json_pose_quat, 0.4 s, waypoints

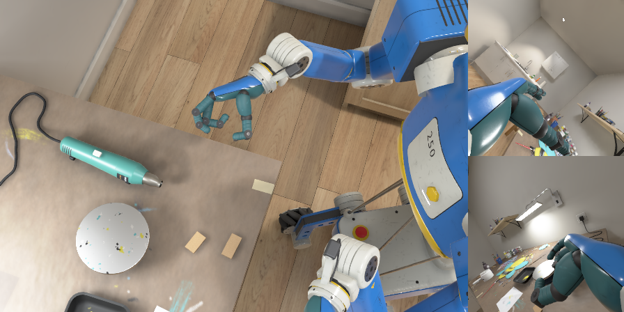R 503 -138 195, 35 89 -28, 93 -32 15, 28, tips 16 16 108, 16 74 108, 6 44 74. L 513 288 353, 98 15 10, 16 -98 -10, 96, tips 15 12 123, 21 -106 124, 4 -106 125. Base. Camera 559 344 1239, -7 -39 -92, -99 17 0
{"right": {"position": [0.503, -0.138, 0.195], "rotation": [0.297, -0.623, -0.501, -0.522], "gripper": 0.028, "thumb": [0.016, 0.016, 0.108], "index": [0.016, 0.074, 0.108], "middle": [0.006, 0.044, 0.074]}, "left": {"position": [0.513, 0.288, 0.353], "rotation": [0.094, -0.669, -0.015, -0.737], "gripper": 0.096, "thumb": [0.015, 0.012, 0.123], "index": [0.021, -0.106, 0.124], "middle": [0.004, -0.106, 0.125]}, "base": [0.000, 0.000, 0.000]}

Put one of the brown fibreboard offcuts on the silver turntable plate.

{"right": {"position": [0.506, -0.093, 0.148], "rotation": [0.233, -0.728, -0.492, -0.416], "gripper": 0.018, "thumb": [0.017, 0.025, 0.105], "index": [0.017, 0.065, 0.105], "middle": [0.006, 0.043, 0.073]}}
